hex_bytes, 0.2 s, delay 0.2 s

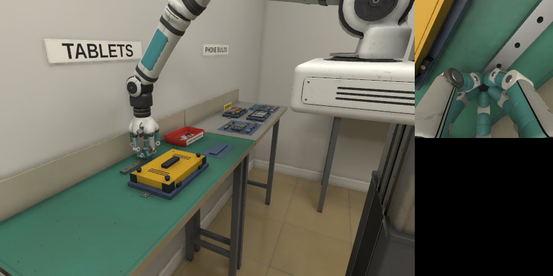R -227 374 829, 0 100 0, -70 0 71, 9, tips 0 -13 146, 12 -4 146, 7 10 147, -7 10 146, -12 -4 146. Base. Camera 401, 0 35 94, 100 -1 0

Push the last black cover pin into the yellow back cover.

8017FC7B7800800800D9A80083C7C47BB81279C7E27C579C8277C179A84181B799800800800
